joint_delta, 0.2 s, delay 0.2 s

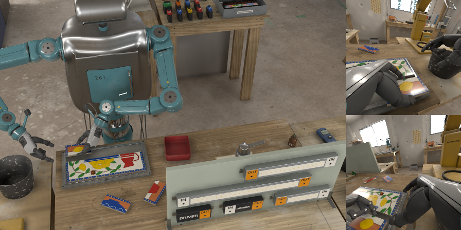R joints 50 89 -76 116 -24 13 153, 419 -283 103, 0 77 -64, 100 0 0, 49, tips 14 3 124, 15 91 126, 6 43 74. L joints 70 7 -104 108 9 -62 142, 364 -174 46, -10 -72 -68, -99 0 15, 32, tips 15 -14 124, 15 -77 125, 6 -44 63. Torso joints 283. Base. Camera 1696 -4 1381, -73 14 -67, 19 98 -1

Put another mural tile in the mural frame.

R500500500500501500499499t500500500i500500500m500500500 L492498499495491497503485t502479496i502523495m500500500 B500500500
